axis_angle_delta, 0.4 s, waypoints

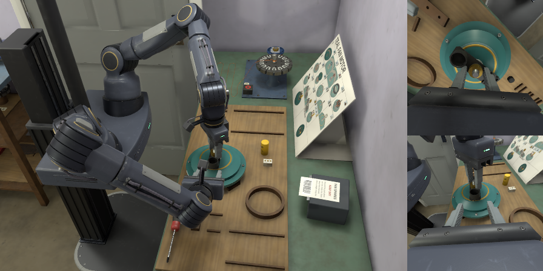R 454 -238 133, 1 91 -42, 100 -1 0, 52. L 455 -108 106, -1 0 -100, -55 84 0, 36. Base. Camera 605 -986 958, -15 74 -66, 99 15 -6

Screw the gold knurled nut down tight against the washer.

right position: 0.0 0.0 0.0
left position: 0.0 0.1 1.0; rotation: 0.00 0.00 1.00 26.4
base: 0.0 0.0 0.0
